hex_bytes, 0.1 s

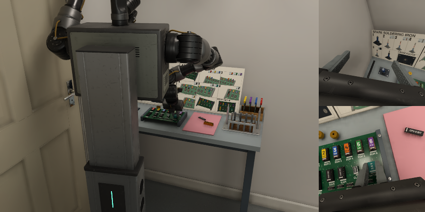R 90 700 1531, 18 86 47, 93 0 -36, 18. L -192 251 1649, -17 60 78, 90 41 -12, 110. Base. Camera 749, 0 39 92, 100 1 0

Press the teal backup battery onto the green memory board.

800800800800800800B3C800800800800800800000800800800
